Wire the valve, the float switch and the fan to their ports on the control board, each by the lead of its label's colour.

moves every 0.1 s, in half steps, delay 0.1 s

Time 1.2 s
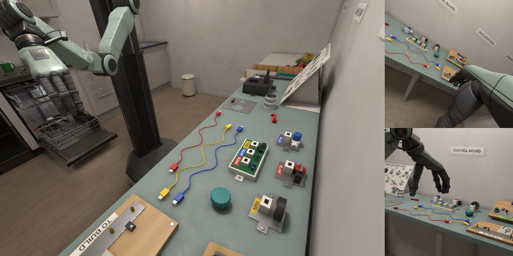C534 R401552374500600500571500429115t519487648i527625649m505626650r484626645e393545460

hold
B503500498
B512500494
B523500488
B534499483
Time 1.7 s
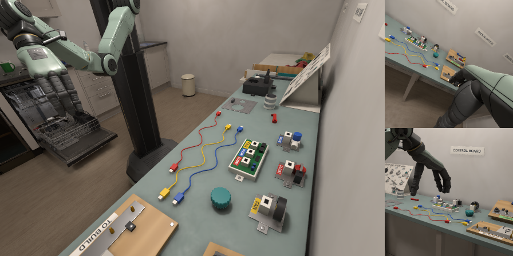C534 R401552370500600500569500427115t519487648i527625649m505626650r484626645e395545456

B543499478
B550499476
R498500499 B554499473
B556498471
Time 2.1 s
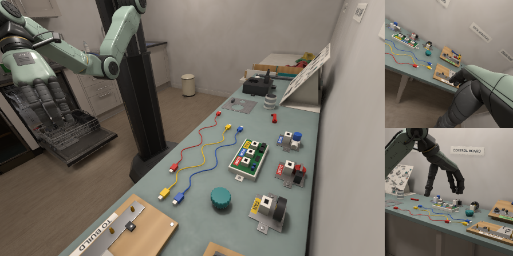C534 R403552355500600500564500423115t519487648i527625649m505626650r484626645e402545441

B556498471
B553499474
B548499477
B541499479
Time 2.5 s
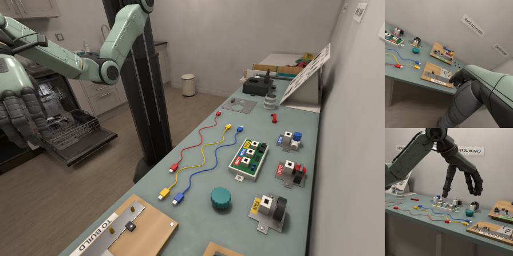C534 R402553336500600500556500417115t519487648i527625649m505626650r484626645e408545424

R498498503 B532499484
R500498504 B521500490
B510500496
hold
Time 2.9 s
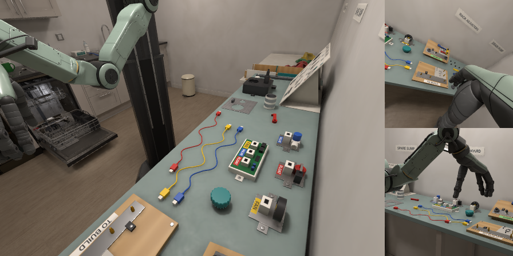C534 R402553330500600500554500416115t519487648i527625649m505626650r484626645e411545416

hold
R499498502
hold
hold
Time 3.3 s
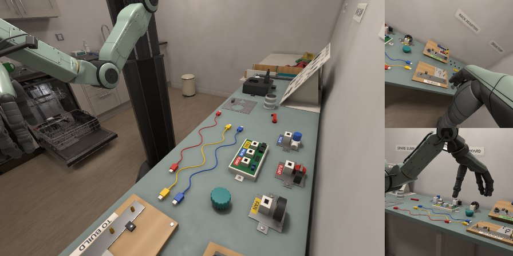C534 R401552331500600500554500416115t519487648i527625649m505626650r484626645e411545417

hold
hold
hold
R500506500e500508500
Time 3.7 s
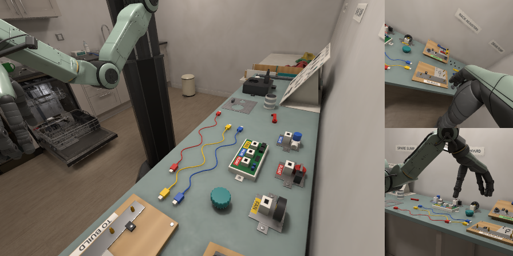C534 R401552331500600500554500416115t519487648i527625649m505626650r484626645e411545417

R501522498e500522500
R500538500e500536500
R500548500e501544503
R500552500e502546504
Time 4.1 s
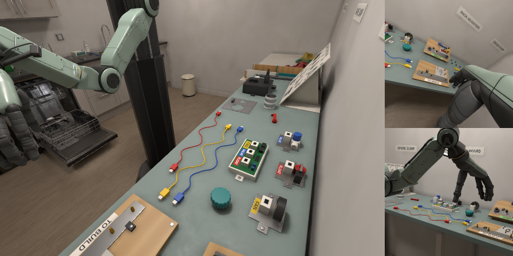C534 R401561331500600500554500416115t519487648i527625649m505626650r484626645e411552417

R502546501e501544503
R502540501e500542500
R500536500e498540499
R500532500e499538497
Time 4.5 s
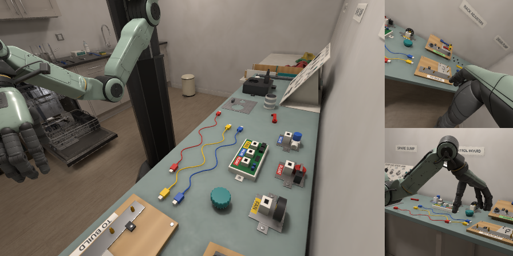C534 R401571331500600500554500416115t519487648i527625649m505626650r484626645e411561417

R500522500e498528496
hold
hold
hold
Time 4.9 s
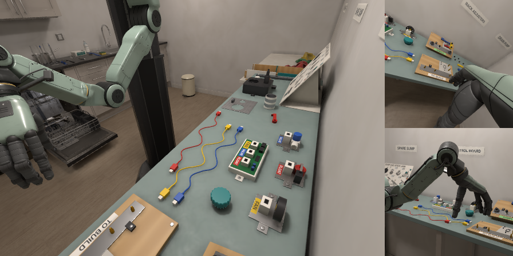C534 R402572331500600500554500416115t519487648i527625649m505626650r484626645e411565416

hold
hold
Rm500499500
Ri498500500m500486501r500492501
Ri495500500m501449484r500462497
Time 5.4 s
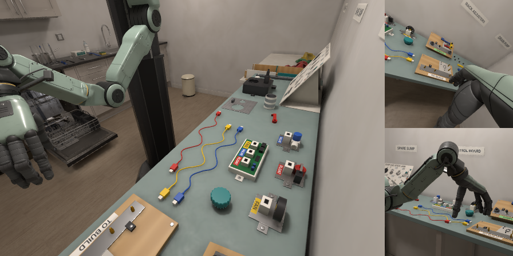C534 R401572331500600500554500416115t519487648i527625649m505622650r484624646e411565417

Ri493500499m502432456r502428468
Rm502448447r502436444
Rm502479462r504466441
Rm501495484
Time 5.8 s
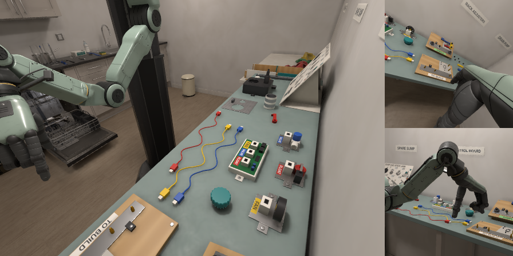C534 R401572331500600500554500416083t520487647i520625648m508553596r486548587e411565417

Rm500498492r500500488
Rm500500494r500500496
hold
Rr500500499
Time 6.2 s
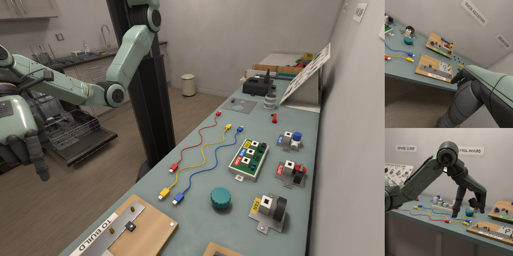C534 R401572331500600500554500416083t520487647i520625648m508553589r486549580e411565417

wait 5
R508500502t500503501i500491502
R517502503501498498500t500506501i500487502
R530506504502498497500t500509501i500486501
R541508505500496496500t500510500i500489500
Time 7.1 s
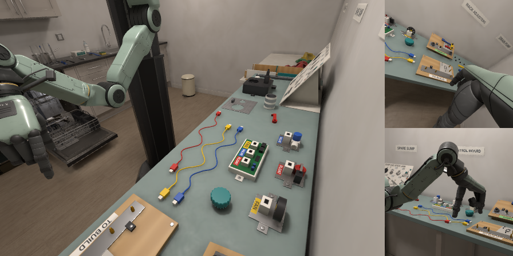C534 R406573332502600501555500417068t520495649i520610650m508553589r486549580e412566417

R553508508501496494500t500510500i500490500
R559508509501496494500t500510500i500490500
R567512511502494492500t500511500i500489500
R574514513505494491500t500511500i500489500
